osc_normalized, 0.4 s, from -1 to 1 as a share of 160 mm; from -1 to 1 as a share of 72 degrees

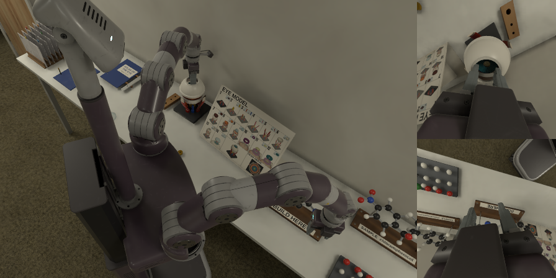R 522 -285 231, 1 0 -100, -82 57 0, 52. L 370 606 223, -1 -1 -100, 19 98 -1, 35. Base. Camera -13 -494 1275, 25 55 -80, 93 -36 4

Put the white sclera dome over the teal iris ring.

[0.000, 0.000, 0.000, 0.000, 0.000, 0.000, -0.11, 0.003, -0.003, -0.111, 0.000, 0.000, 0.000, 0.14, 0.000, 0.000, 0.000]
